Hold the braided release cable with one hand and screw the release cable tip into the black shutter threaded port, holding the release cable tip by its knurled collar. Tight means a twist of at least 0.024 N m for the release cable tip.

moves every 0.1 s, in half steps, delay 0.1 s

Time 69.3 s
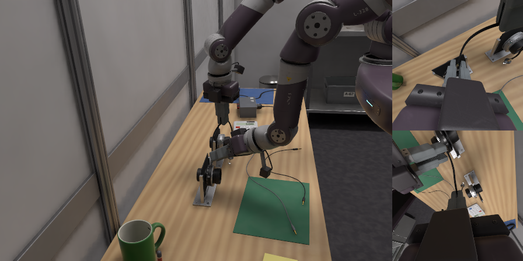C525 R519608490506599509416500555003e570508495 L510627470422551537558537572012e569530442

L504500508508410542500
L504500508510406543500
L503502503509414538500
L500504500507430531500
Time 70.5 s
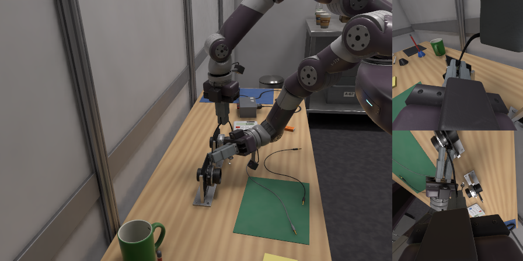C525 R519608490506599508416500555003e570508495 L508628470415510448454534582012e581565470

hold
L501498498500500500488
hold
hold
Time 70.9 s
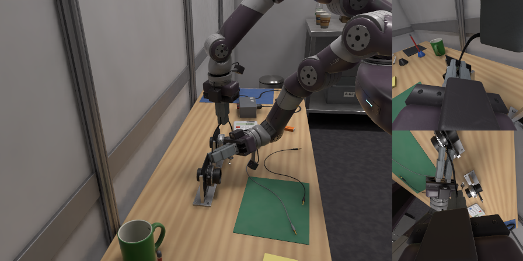C525 R519608490506599508416500555003e570508495 L508628470415510448454534582010e581565470

L503498499
L500498500499510496500
L500498500497528489500
L500498500497540482500
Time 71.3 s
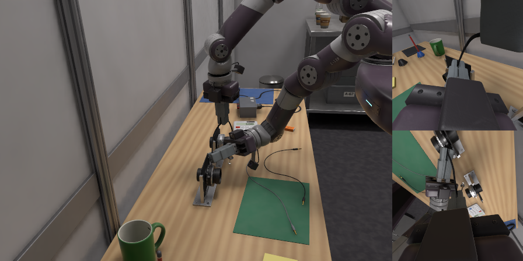C525 R519608490506599508416500555003e570508495 L508628470414511451457535583006e581564469

L500498500495542482500
L499498502493540481500
L499498502493540481500
L499498502495542482500
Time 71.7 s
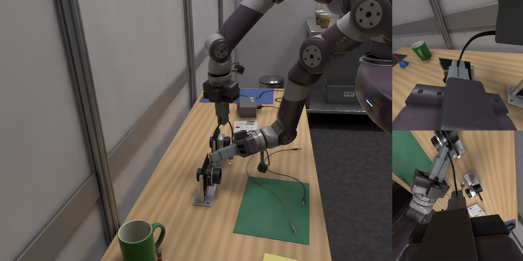C525 R519608490506599509416500555003e570508495 L508628471405524481492541591006e579550464

L499498502495542482500
L497498501493540481500
L497498501493540483500
L497498501495542484500
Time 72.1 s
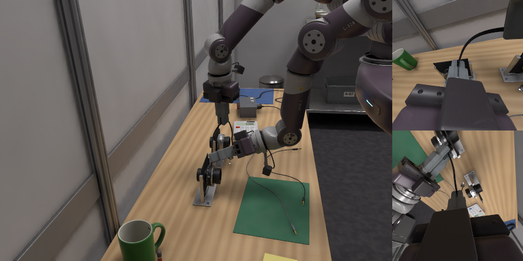C525 R519608490506599509416500555003e570508495 L508629471409539512528542586006e575539454

L499498502495542482500
L499498502495542482500
L499498502495542484500
L499498502495542484500
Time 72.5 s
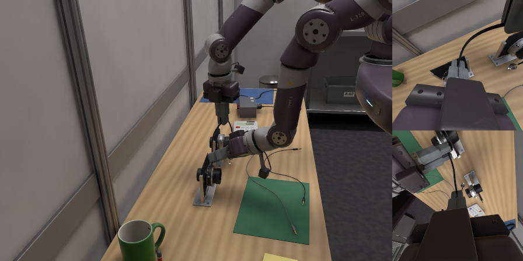C525 R519608490506599509416500555003e570508495 L508629471424552539561536570006e568531441

L499498502495542484500
L499498502495542484500
L499498502495542484500
L499498502494540486500
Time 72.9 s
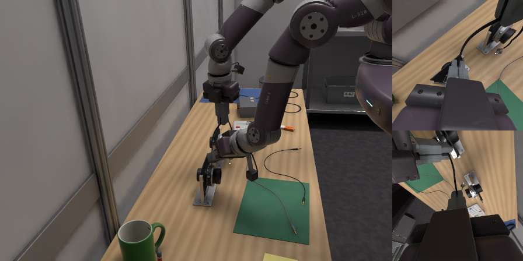C525 R519608490506599509416500555003e570508495 L509629472451564559586526544006e561527431

L499498502494540486500
L501496503495542484500
L501496503497542484500
L501496503498542485500
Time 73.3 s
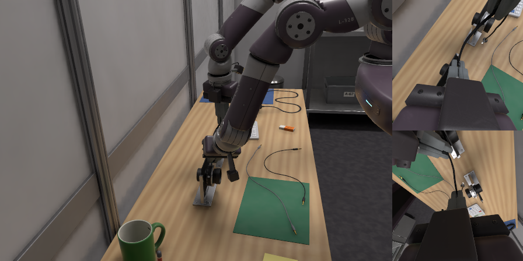C525 R519608490506599509416500555003e570508495 L509629472478571567598515516006e552526426

L501496503498540485500
L502498501498532487500
L502498501499514496500
hold
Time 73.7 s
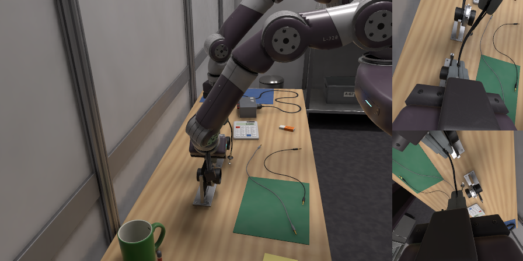C525 R519608490506599509416500555003e570507495 L510629472511573567599501483006e546533426

hold
hold
hold
hold
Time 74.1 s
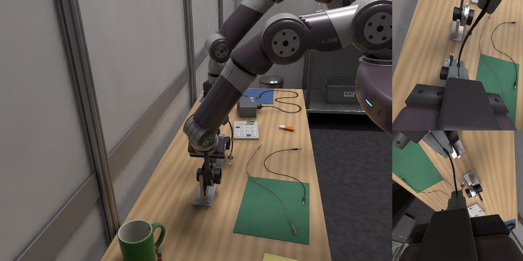C525 R519608490506599509416500555003e570508495 L510629471513573567598500481006e546533426

L502498501500500500510
L502498501500500500506
hold
L501498503
hold
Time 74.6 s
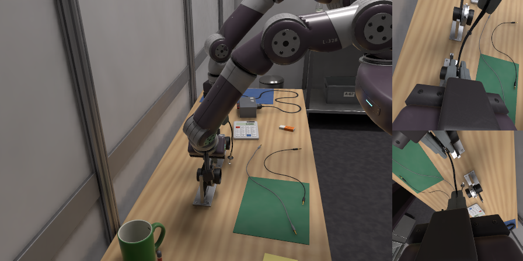C525 R519608490506599509416500555003e570508495 L510629471513573567598500481012e546533426

L502492494
L502484488
L502484492505476512500
L503488497507448523500
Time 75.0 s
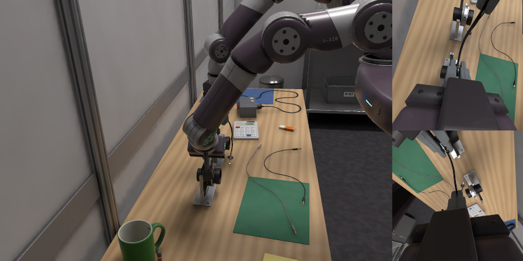C525 R519608490506599509416500555003e570508495 L509628470513573567598500481012e546532425

L506494495506436529500
Re497504501 L509498499506434529500e564484518
L508500500506434529500
L506502502508434530500
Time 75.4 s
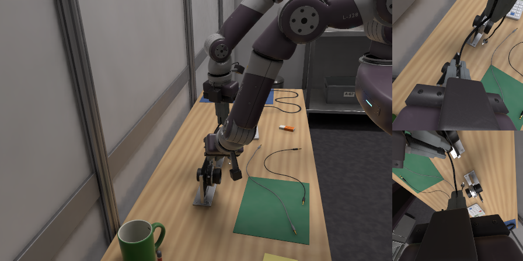C525 R519608490506599509416500555003e570508495 L510626470469568566595520525012e556523426

L505502504508434530500
L503500503507430531500
L503500505506424533500
L502500507507418538500
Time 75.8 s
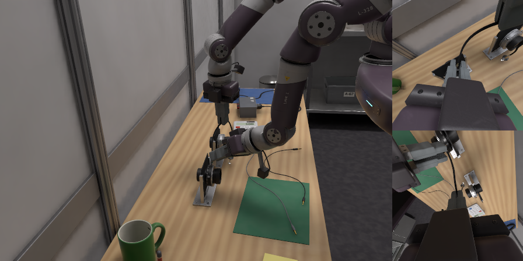C525 R519608490506599509416500555003e570508495 L510627470431556546570534563012e570529438

L504500508508412540500
L504500508510408543500
L505502506510410541500
L501502503508420536500
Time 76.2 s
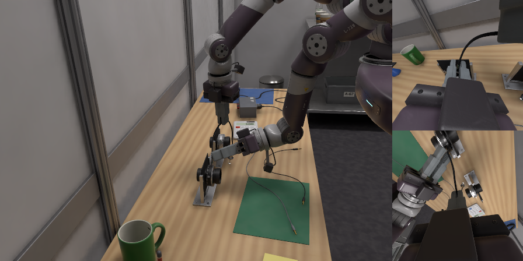C525 R519608490506599508416500555003e570508495 L509627471405527487499541591012e580546462

L499502497505444525500
L494504492505474512500
L494500492503494505500
hold
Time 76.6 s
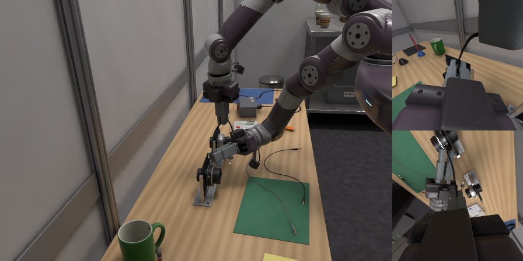C525 R519608491506599508416500555003e570508495 L508628470415511448454534582012e582565469

L500496500
hold
hold
hold
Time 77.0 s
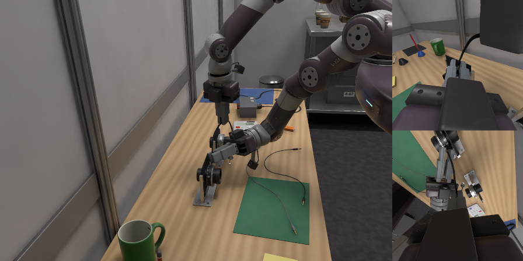C525 R519608490506599508416500555003e570508495 L508628470415510448454533582012e581566469

hold
L503498499500500500488
hold
hold
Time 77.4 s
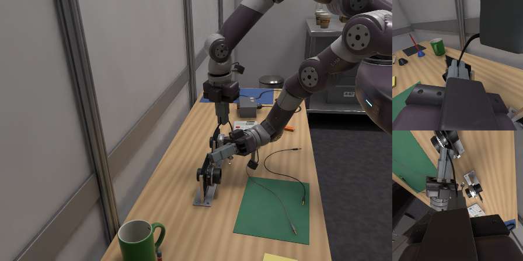C525 R519608490506599508416500555003e570508495 L508628470415510448454533582006e581566469

hold
hold
L500498500499514496500
L500498500498532487500
L500498500495542482500
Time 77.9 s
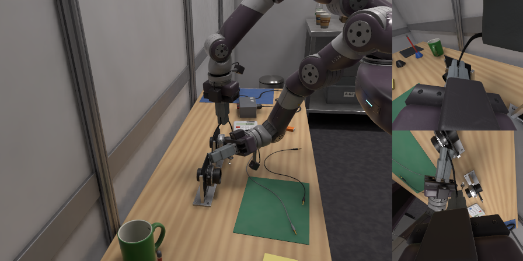C525 R519608490506599508416500555003e570508495 L508628470413511452458534584006e581564469

L500498500493542481500
L497498501495540482500
L497498501495540482500
L497498501495542482500
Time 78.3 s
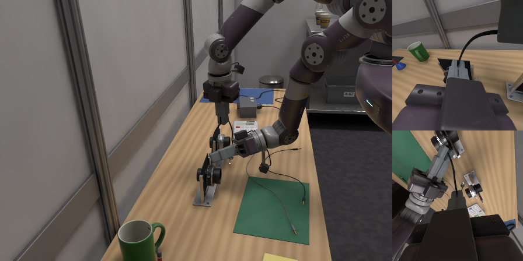C525 R519608490506599508416500555003e570508495 L508628471404526486498541591006e580550463

L497498501495542482500
L497498501493540483500
L497498501493540483500
L497498501495542482500
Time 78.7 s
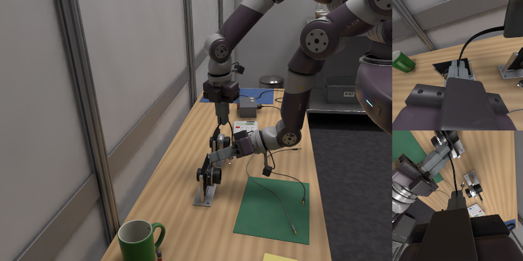C525 R519608490506599509416500555003e570508495 L508629471410541516534541584006e576539452

L497498501495542482500
L497498501493542483500
L497498501493542483500
L497498501495542484500
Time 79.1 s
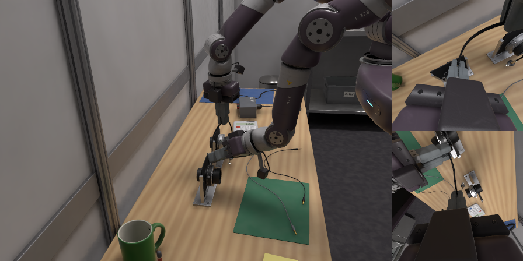C525 R519608490506599509416500555003e570508495 L508629471428555543567535566006e570531440

L499498502495542484500
L499498502495542484500
L499498502494540486500
L499498502496540486500
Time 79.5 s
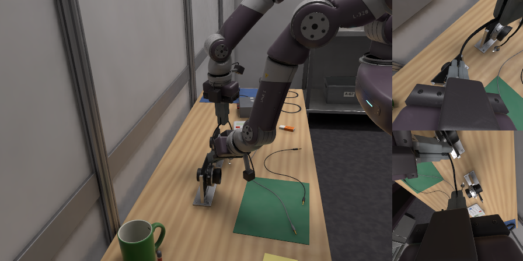C525 R519608490506599509416500555003e570508495 L509629472456565561589524538006e562527430

L500496500497542484500
L500496500495542484500
L501496503497542484500
L501496503498542485500
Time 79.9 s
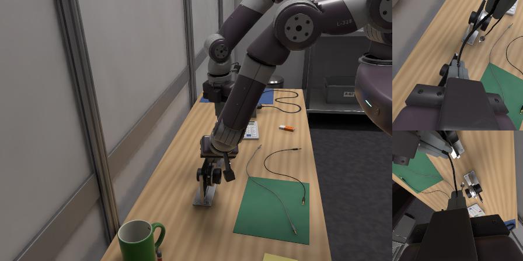C525 R519608490506599509416500555003e570508495 L509629472484572568599512510006e553527426

L501496503498540485500
L502498501497528489500
hold
hold
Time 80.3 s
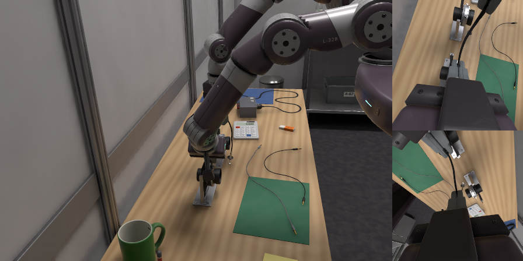C525 R519608490506599509416500555003e570507495 L510629471514573567598499481006e547533426

hold
L502498501500502500500
L502498501500502500510
L502498501500500500506
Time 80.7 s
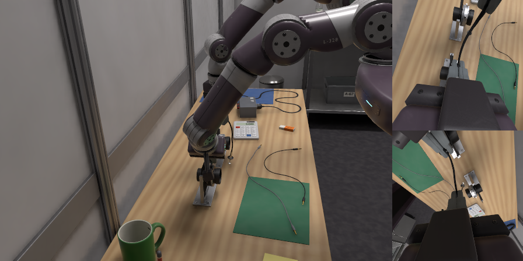C525 R519608490506599509416500555003e570508495 L510629471514573567598500480006e547534426

hold
hold
hold
L501486490
L499470475
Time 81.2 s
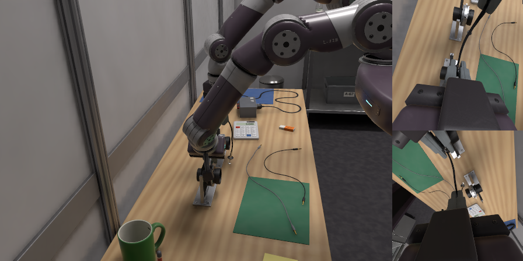C525 R519608490506599509416500555003e570508495 L510629471514573567598500480012e547534425

R515506498494506506500 L497460468
R530518499485514514500 L497458468
R538524499480518519500 L497456468
R540526500479520521500 L495456469
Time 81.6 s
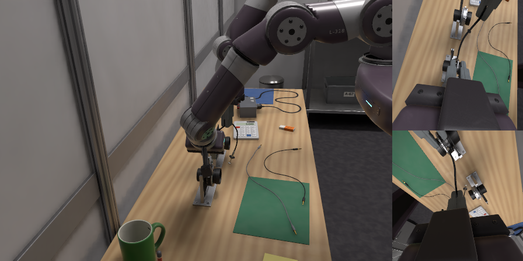C525 R522611490501600503419499559003e571505496 L509622465513573567598500481012e547527421

R533528496480520519500 L494458471
R524532489480518519500 L495458469
R517536484480518519500 L493458469
R513538485481518519500 L495458469
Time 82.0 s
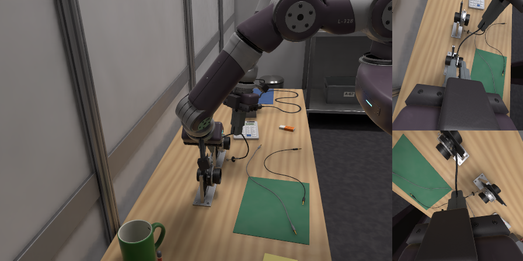C525 R529619488484598487431498572003e573501500 L507611457513573567598500481012e549520417

R510536488484516518500 L497458470
R510530488485514514500 L497458470
R507516492489508509500 L498470480
R504506495494502505500
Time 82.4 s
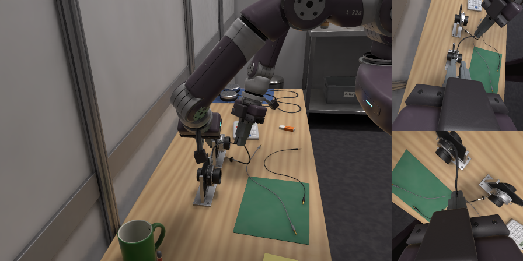C525 R531626486471593479440500580003e579510501 L505602450513573567598500481012e550515413

R501500498 L500498500
hold
Re515508500 Le498500499
hold
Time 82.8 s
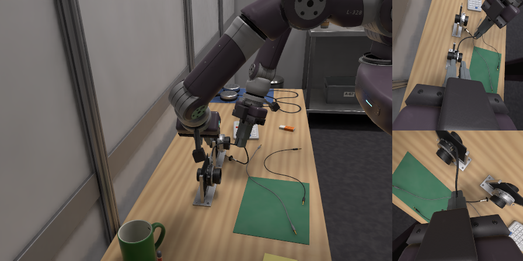C525 R531627485470593477440500580003e581511502 L505602450514573567598500481012e550514412

hold
R502498501500500500527
hold
hold
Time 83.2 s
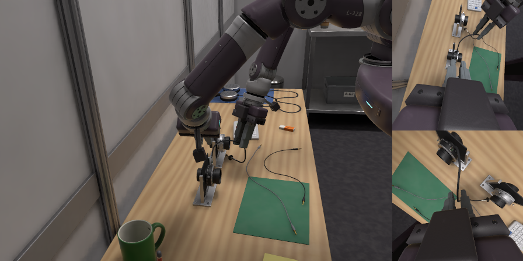C525 R531627485470593478440500580029e583512502 L505602450513573567598500481012e550514412

hold
hold
R511476505
R519446512503500499500
